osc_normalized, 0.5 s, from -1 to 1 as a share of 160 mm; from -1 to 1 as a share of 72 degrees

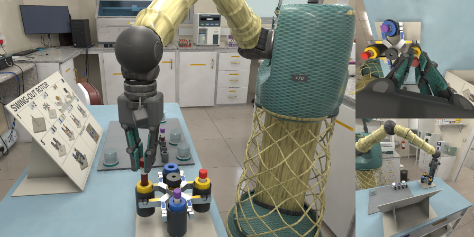R 965 -274 181, 0 0 -100, 26 -97 0, 15. Camera 1387 5 475, -84 -40 -37, -43 90 1

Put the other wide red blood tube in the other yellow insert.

[0.000, 0.004, -0.184, 0.000, 0.000, 0.000, 1.00]
